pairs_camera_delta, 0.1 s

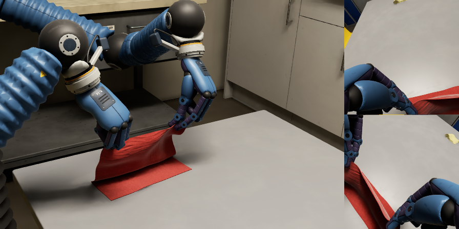R -124 59 957, -9 67 73, 79 50 -36, 0, tips 16 31 144, 15 42 143, 6 38 70, -9 36 57. L 13 21 1054, -42 86 28, -79 -50 36, 0, tips 16 -30 144, 15 -44 143, 6 -38 71, -9 -35 58. Camera 560, 3 -91 -41

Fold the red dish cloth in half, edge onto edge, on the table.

R: position x=-9 y=-19 z=+6 rotation rx=-2.6 ry=+1.7 rz=-4.3 thumb thumb_x=+1 thumb_y=+32 thumb_z=-5 index index_x=+6 index_y=-29 index_z=-19 middle middle_x=+0 middle_y=+0 middle_z=-3 ring ring_x=+0 ring_y=-1 ring_z=+0 | L: position x=-9 y=-20 z=+6 rotation rx=-2.8 ry=+1.4 rz=-4.0 grip=+1 thumb thumb_x=+1 thumb_y=-32 thumb_z=-5 index index_x=+7 index_y=+31 index_z=-19 middle middle_x=+0 middle_y=+0 middle_z=-3 ring ring_x=+0 ring_y=+0 ring_z=+0
